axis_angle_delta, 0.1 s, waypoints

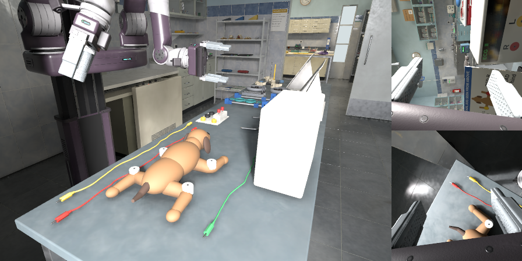R 437 -291 1177, -9 -48 -88, -76 60 -25, 94. L 586 126 1171, 96 26 -10, -15 19 -97, 94. Base. Camera 1008 -562 1257, -58 73 -36, 78 62 0

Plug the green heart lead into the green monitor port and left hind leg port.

right position: 2.0 -2.8 -1.2; rotation: -0.41 0.37 0.84 10.4
left position: 0.9 -0.4 -1.4; rotation: -0.74 -0.34 0.58 18.4
